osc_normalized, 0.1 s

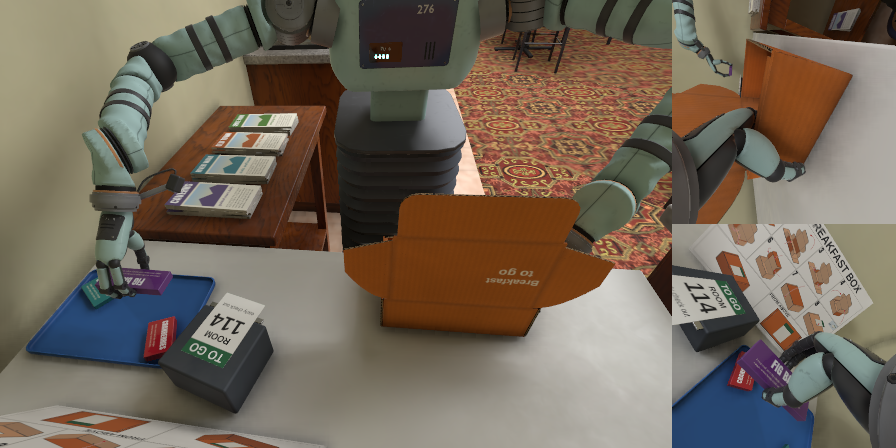R 554 -443 905, 1 -3 -100, 100 -4 1, 35, tips 13 14 104, 18 61 105, 3 61 105. L 516 184 814, 50 -2 -87, 2 100 -1, 36, tips 13 -16 105, 18 -64 105, 4 -64 105. Base. Camera 894 -72 1324, -75 -9 -66, -7 100 -6

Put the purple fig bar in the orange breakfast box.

[-0.045, 0.139, -0.002, 0.000, 0.000, 0.000, 0.51, 0.000, 0.000, 0.000, 0.000, 0.000, 0.000, 0.000, 0.000, 0.000, 0.000, 0.000, 0.000, 0.000, 0.000, 0.000, 0.12, 0.000, 0.000, 0.000, 0.000, 0.000, 0.000, 0.000, 0.000, 0.000, 0.000, 0.000, 0.000]
